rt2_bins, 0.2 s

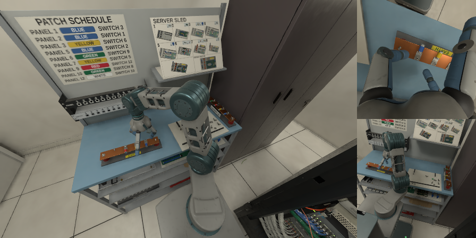R 492 169 106, 0 0 -100, 43 90 0, 57, tips 0 -38 158, 124 0 138, 0 38 158, -124 0 138. Base. Camera 16 134 675, 67 -25 -70, -35 -94 0

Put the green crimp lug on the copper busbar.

0 130 101 134 128 128 128 164 128 128 128 128 128 128 128 128 128 128 128 128 128 128 128
